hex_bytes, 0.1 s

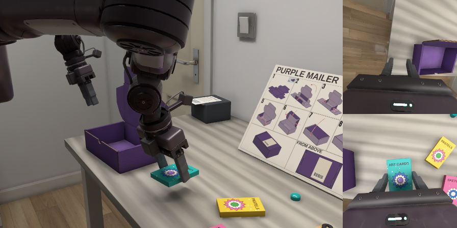R -3 364 740, 26 94 23, 65 1 -76, 65. L -275 309 1159, 32 95 -8, 57 -26 -78, 36. Base. Camera 1269, -1 30 96, 100 2 0

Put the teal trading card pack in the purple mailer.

8597657517F38008216F9800800800800800800AC7800800800
